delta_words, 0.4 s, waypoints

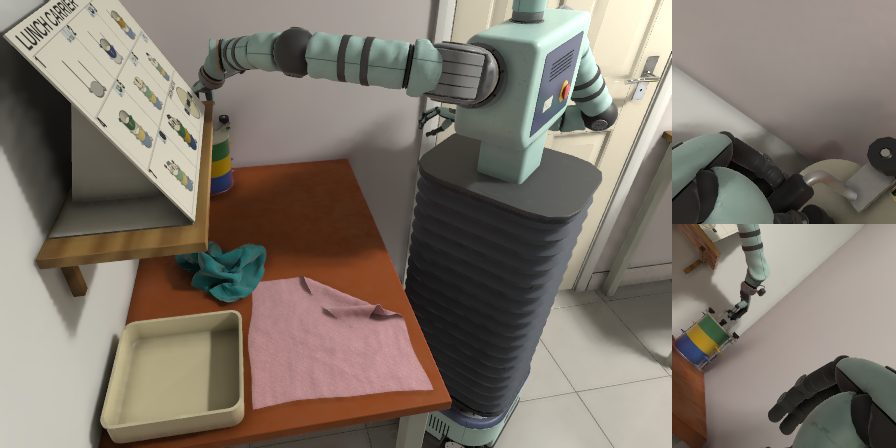R 282 633 1354, -71 70 6, -69 -72 6, 22, tips 13 22 105, 18 56 106, 4 56 105. L -350 528 1206, 0 100 0, 90 0 -43, 4, tips 12 -32 103, 17 -50 104, 3 -48 104. Base. Camera 753, 1 59 80, 100 -1 0

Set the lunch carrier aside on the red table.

R right 1 tipaway 0 close 1t500500500i499500499m500500500 L right 2 up 7 tipaway 0 close 4t504478489i499515494m501506497
